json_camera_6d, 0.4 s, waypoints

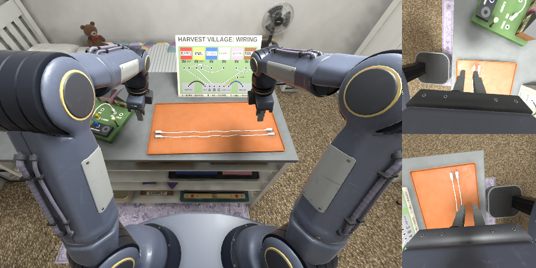R 216 -68 668, 17 58 80, -1 81 -59, 18. L -221 -71 668, -17 57 80, 0 -81 58, 18. Base. Head 0 54. Camera 697, 0 -58 -81
{"right": {"position": [0.216, -0.068, 0.668], "rotation": [0.985, -0.097, -0.145, -0.007, 0.809, -0.588], "gripper": 0.018}, "left": {"position": [-0.221, -0.071, 0.668], "rotation": [-0.985, -0.102, -0.141, 0.001, -0.814, 0.581], "gripper": 0.018}, "base": [0.000, 0.000, 0.000], "head": [0.000, 0.951]}

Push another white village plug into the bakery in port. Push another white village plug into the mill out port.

{"right": {"position": [0.216, -0.068, 0.668], "rotation": [0.984, -0.098, -0.146, -0.007, 0.809, -0.588], "gripper": 0.018}, "left": {"position": [-0.222, -0.071, 0.668], "rotation": [-0.985, -0.101, -0.140, 0.001, -0.814, 0.580], "gripper": 0.018}, "base": [-0.002, -0.011, 0.000], "head": [0.001, 0.950]}
